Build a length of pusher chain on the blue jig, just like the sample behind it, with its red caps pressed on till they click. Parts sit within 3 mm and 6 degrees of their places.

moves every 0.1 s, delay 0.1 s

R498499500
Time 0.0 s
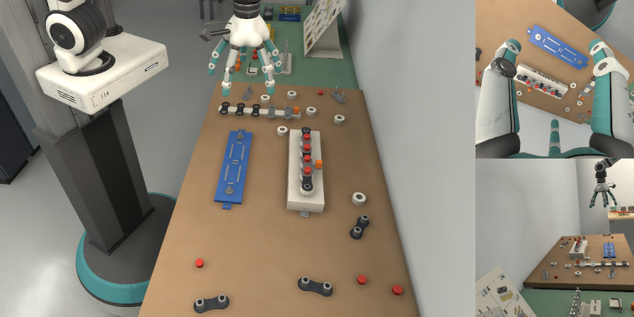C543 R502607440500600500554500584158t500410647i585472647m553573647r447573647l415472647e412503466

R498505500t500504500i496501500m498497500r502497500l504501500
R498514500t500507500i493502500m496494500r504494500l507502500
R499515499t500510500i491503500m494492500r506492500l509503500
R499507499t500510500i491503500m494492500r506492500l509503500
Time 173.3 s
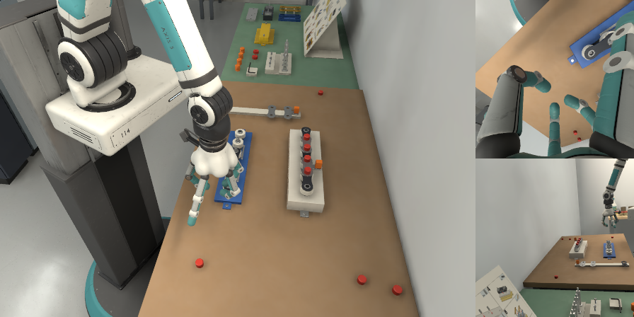C543 R482657387500600500599500487032t500476632i613464629m514519633r486519632l388464630e440506416

B507482500
hold
hold
hold
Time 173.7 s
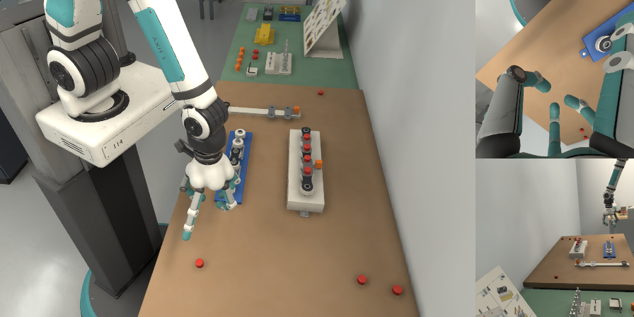C543 R481657380500600500599500487032t500476632i613464629m514519633r486519632l388464630e438506407

hold
hold
R499502513t500499501m500501500
R501504529
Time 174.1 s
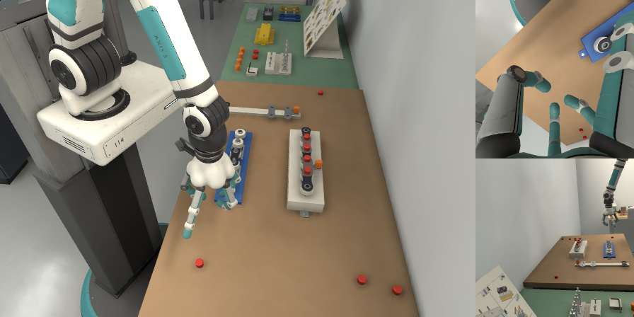C543 R481657382500600500599500487032t500476632i613464629m514519633r486519632l388464630e438506407

R505506542t500499500r500501500
R509508549
R511509552
R511508553
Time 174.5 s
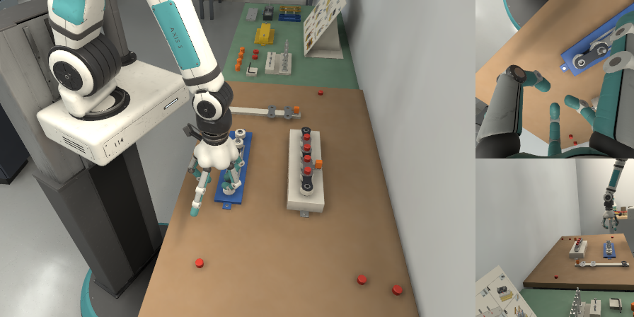C543 R485661403499600499599500487034t500475632i613464629m514520633r486520632l388464630e443506415

R507508553
R504508553
R499508554
R495507554
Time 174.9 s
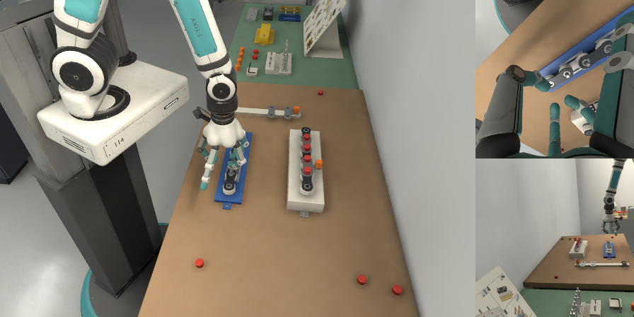C543 R487665427500600499599500487034t500475632i613464629m514520633r486520632l388464630e448508425

R492508553
R490508553
R493509553
R498508554
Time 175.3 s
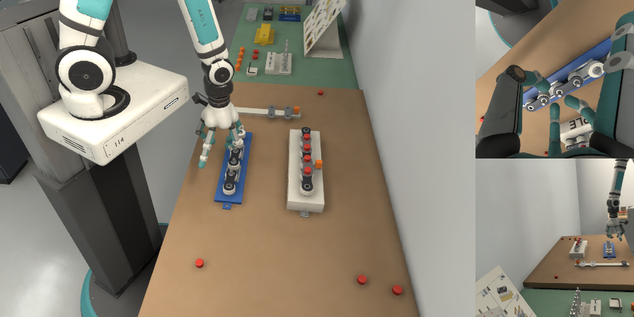C543 R483668447500600499599500487034t500475632i613464629m514520633r486520632l388464630e450509434

R501508554
R502508554501501500500
R502509554
R501508554
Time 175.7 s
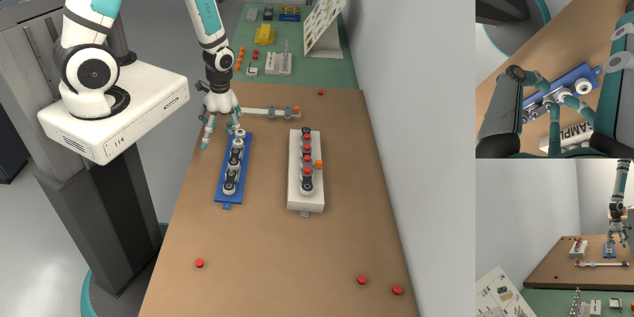C543 R483672471500600499599500486034t500475632i613464629m514520633r486520632l388464630e452514448

R502508554
R502508554
R502508554
R502508553
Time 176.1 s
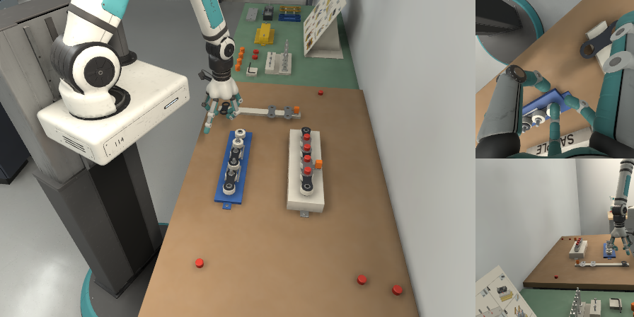C543 R484677498500600499599500486034t500475632i613464629m514520633r486520632l388464630e453522465

R502508550
R502507545
R501505533
R501503522
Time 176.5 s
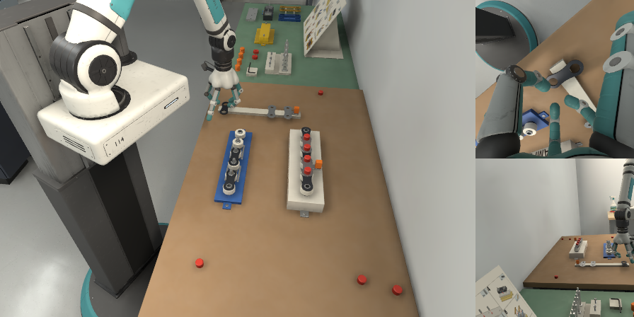C543 R485680516500600499599500486034t500475632i613464629m514520633r486520632l388464630e453528474

R501500511
hold
hold
hold
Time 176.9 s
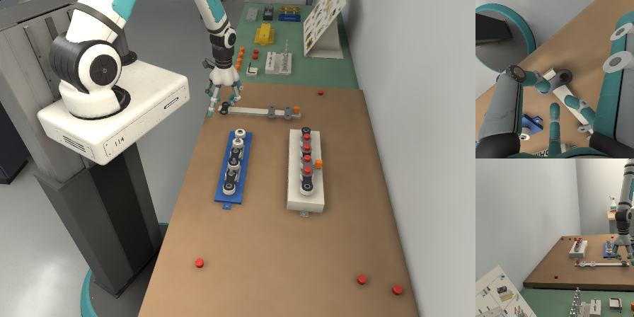C543 R485680520500600499599500486034t500475632i613464629m514520633r486520632l388464630e452531477

hold
hold
R500500499
R501500499
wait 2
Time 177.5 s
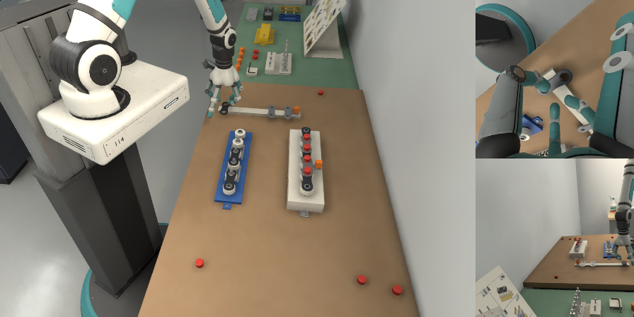C543 R485680520500600500599500486034t500475632i613464629m514520633r486520632l388464630e453531477

hold
R499509499
R499518499
R499519499501500500500
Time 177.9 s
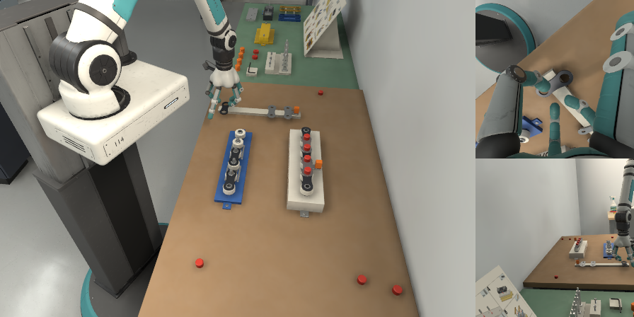C543 R485685520500600499599500486034t500475632i613464629m514520633r486520632l388464630e454534478

R499515499
R500508499
R500502499
hold
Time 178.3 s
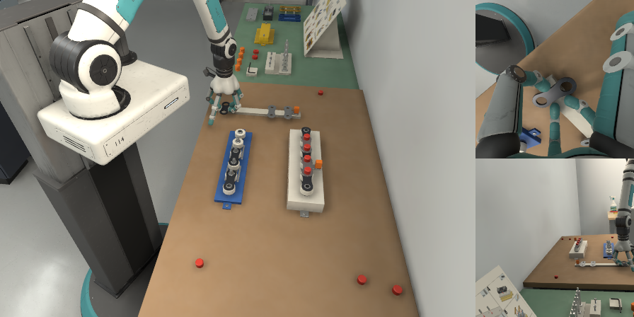C543 R485689520500600500599500486033t500475632i613464629m514520632r486520632l388464630e455536480

Rt500502500m499499500r501499500
Rt500505500m497496500r502496500
hold
Rt500504500m498496500r502496500
Rt500504500m498496500r503496500
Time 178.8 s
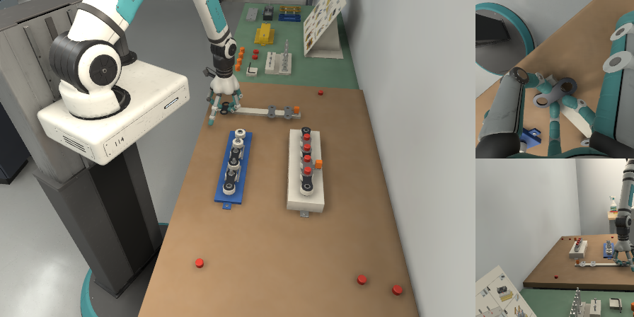C543 R485689520500600500599500486026t500480632i613464629m512517632r487517632l388464630e455536480

Rt500500499m500499500r501500500
Rt500502498i498500502m499498498r501498498l502501502
Rt500503497i494502505m498497497r501497497l506502505
Ri494502505
Rt500504498i494502505m498496498l506502505
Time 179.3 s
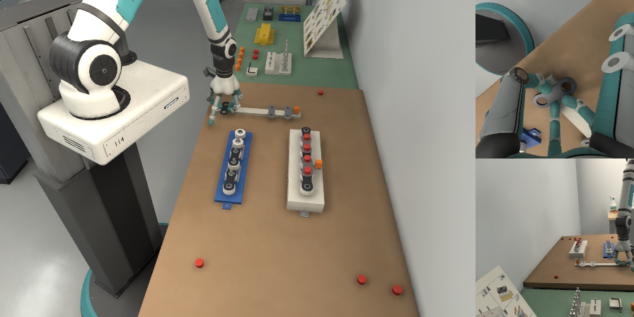C543 R485689520500600500599500486024t500480632i611464631m511516632r488517632l390464632e455536480

Ri494502505l506502505
Ri494502505l506502505
Ri494502504l506502504
R500498498i495502504l506502504
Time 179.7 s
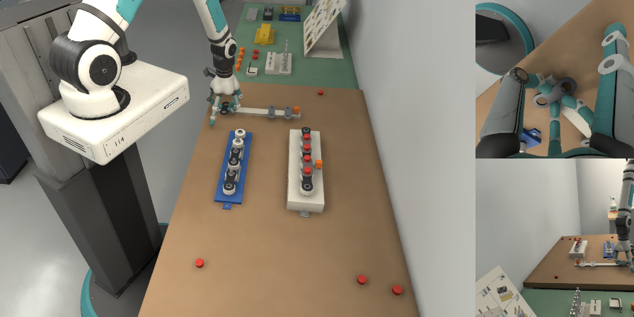C543 R485689520500600500599500486024t500480632i603467637m511517632r488517632l397467638e455536480

R500491495
R502484490499501500500i496501502l505502503
R505482478i500499500
R508485465
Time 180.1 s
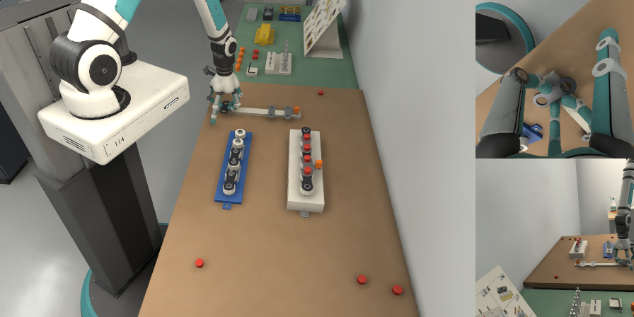C543 R486684517500600499599500486024t500480632i597469642m511516633r488516632l404469642e455532476

R510487457l503501501
R510488454500501500500
R510488454i501500499l503501501
R510488454l503501501
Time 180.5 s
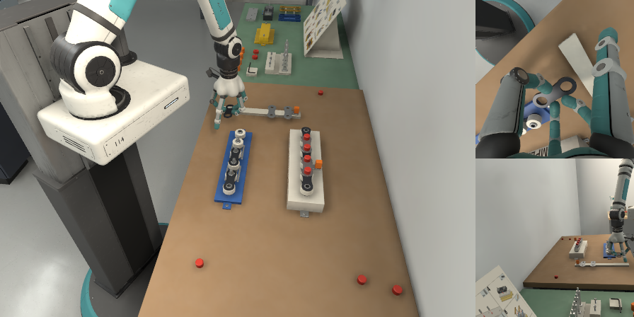C543 R490679498500600500599500485024t500480632i599467640m511516633r488516632l408470644e457525464

R510488454
R510489455
R509492460499501499500
R507496466
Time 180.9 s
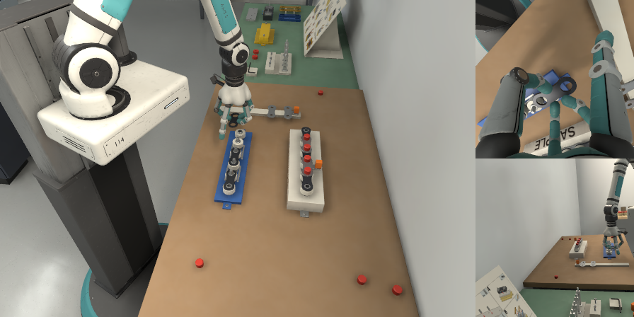C543 R495675481500600500599500484024t500480632i595469643m511516633r488516632l411471645e458520455

R505502477
R502506486
R501505494m499495497r500497499
hold
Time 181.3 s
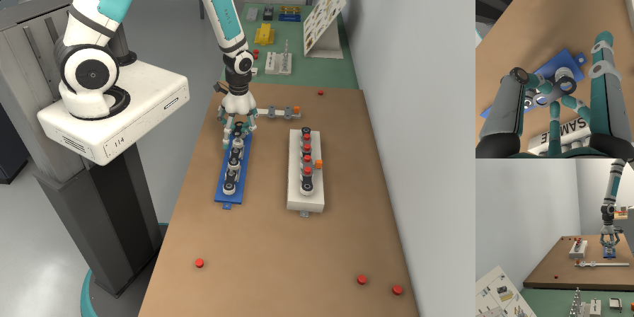C543 R497676470500600500599500484024t500480632i595469643m511516633r488516632l411471645e461520450

hold
hold
hold
hold
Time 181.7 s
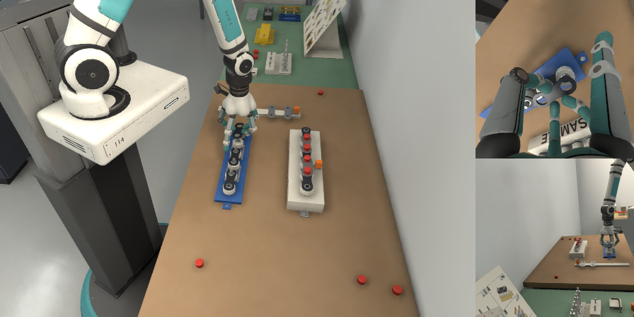C543 R498676470500600499599499484024t500480633i595469643m511516632r488516632l411471645e461520450

R498499500
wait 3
R500500500
R501502500501500501500
R501504500
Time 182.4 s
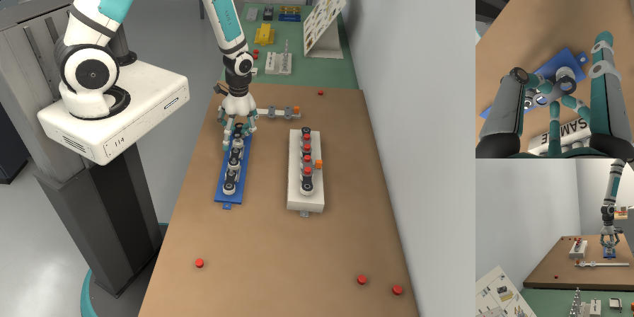C543 R498676470500600499599499484024t500480633i595469643m511516632r488516632l411471645e461520450

R501505500
R500505500
R499505499
R499505499m500495497r499497499
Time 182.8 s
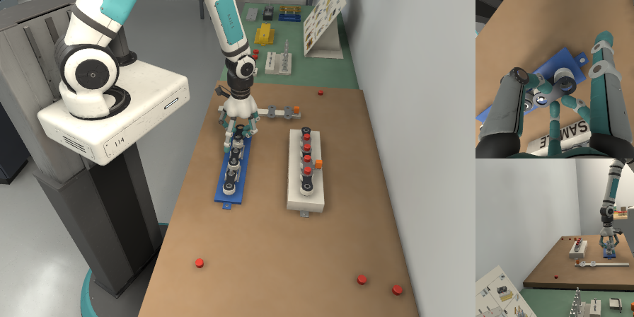C543 R498678471499600500599501484024t500480633i595469643m511516632r488516632l411471645e463522451

R499505499
R499504500
R499504500
R499504500
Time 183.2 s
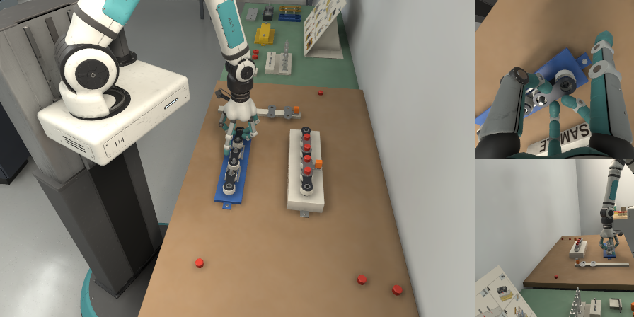C543 R498681471499600500599501484024t500480633i595469643m511516632r488516632l411471645e465524452

R499503499
hold
hold
Rt500503499i503499498m500497499r500498500
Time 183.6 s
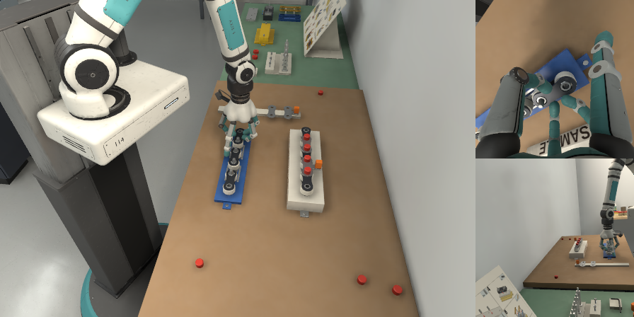C543 R498682471499600500599501484024t500480632i595469643m511516632r488516632l411471645e466525452

R499499499t500501500i501500500m500499500r500499500
Rt500499500m500501500r500501500
Rm501501500r499501500
Rt500498500
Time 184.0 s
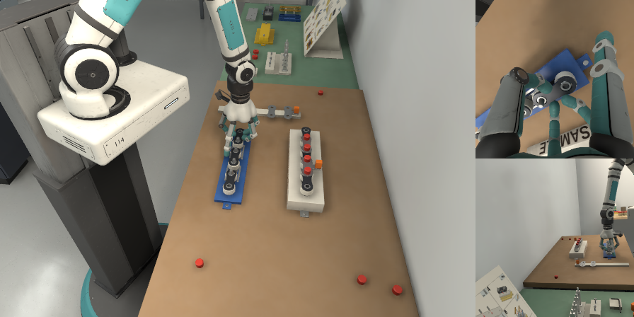C543 R498682470499600500599501484024t500480633i595469643m511516633r488516633l411471645e466524452

R499499500t500497500i506498496m502503500r498503500l491497496
Ri510497493m502503500l487496493
Ri511496491m502502500r499502500l487495492
Ri509497493l488496491
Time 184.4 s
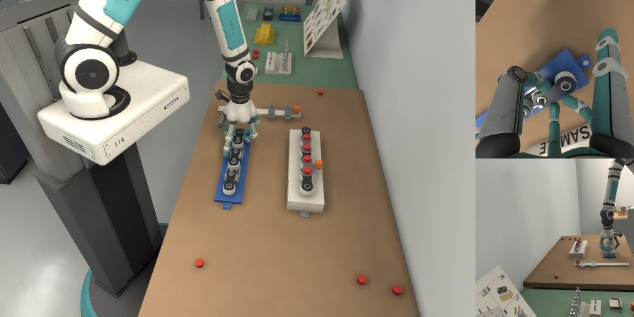C543 R498682471499600500599501484030t500477633i601467640m513518632r486519633l403469641e466524452

R499497499i507498494l489496491
R499486499i507498494l492497493
R500475501t500499500i506498494m501501500r500501500l495498496
R505473507i504499496l497499498
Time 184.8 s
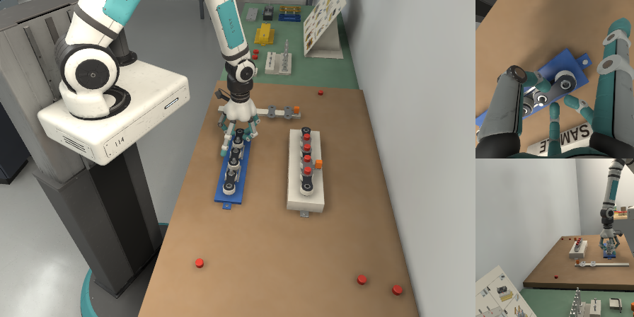C543 R498680470499600500599501484032t500476632i609465633m514519633r486519633l390464631e464523451

R510479515500499500500t500499500i503499497
R520488527i502499498
R528496538
R531502542500499500500i504499496
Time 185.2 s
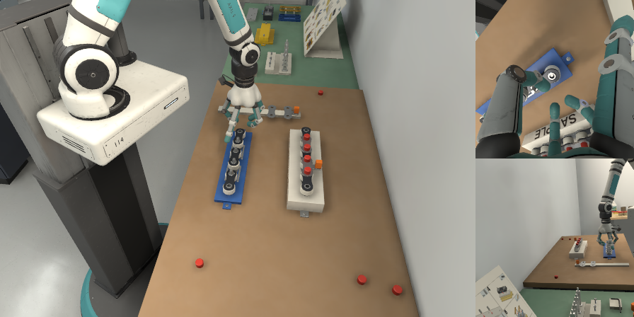C543 R503671477500600500599500485034t500475632i610464632m515520633r486520633l388463630e460520451

R531505543
R531509542
R530513541
R528514538500499499500
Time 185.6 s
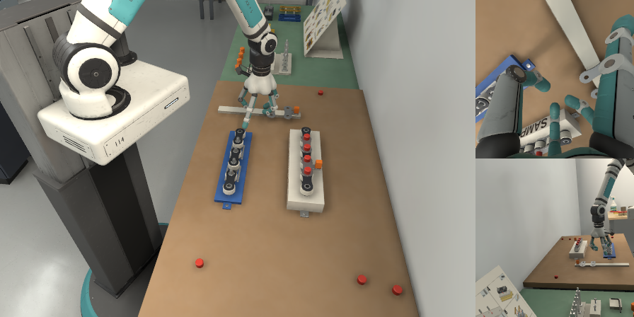C543 R517674497499600500599501485034t500475632i610464631m515520633r486520633l388463630e466530461

R525513534
R519509526
R512506517
R505502508
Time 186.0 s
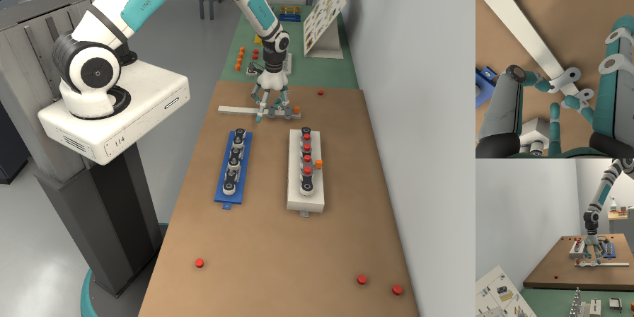C543 R528679512500600499599500486034t500475632i611464631m515520633r486520633l388463630e472542469

R501500502
hold
hold
R500509499501500500500
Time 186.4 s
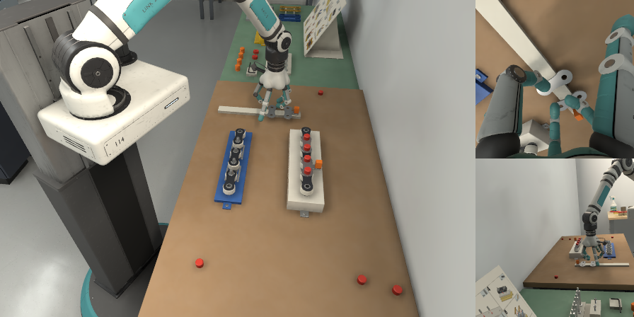C543 R529680514500600499599500486034t500475632i611464631m515520633r486520633l388463630e473544470

R500519499
R500520499
R499515499
R499508499
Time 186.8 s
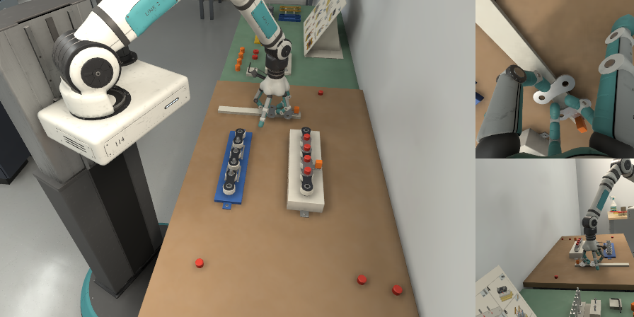C543 R530687514500600500599500486034t500475632i611464631m515520633r486520633l388463630e475549471

R499502500
hold
Rt500501500i502499498m499499500r501499500
Rt500504500m497496500r503496500
hold
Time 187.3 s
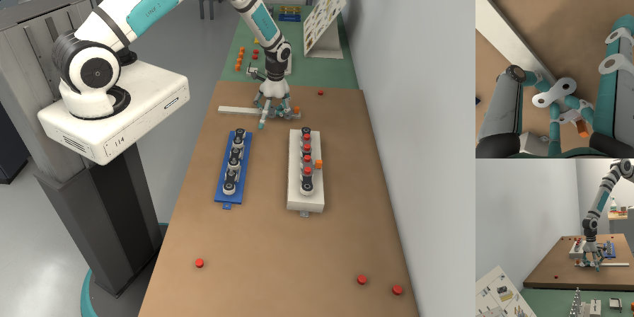C543 R530689514500600500599500486032t500476632i611464631m514519632r486519632l388463630e475550472

Rt500504501r502496501
Rt500504501m497497501r502496501
Rt500499500m497496500r499500500
Rt500500499m500500499r501499499
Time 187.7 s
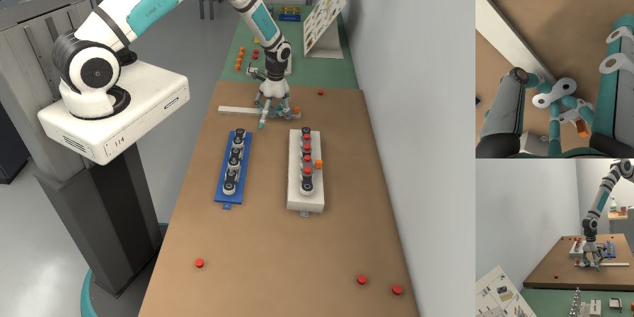C543 R530689514500600500599500486024t500480633i611464631m511516633r488516633l388463630e475550472

Rt500503498i501500499m500498498r502498498l501500500
Rt500505498i497501502m499497498r503497498l504501503
Rt500505498i494502505l507502506
Ri494502505m499497498r501496498l506502505
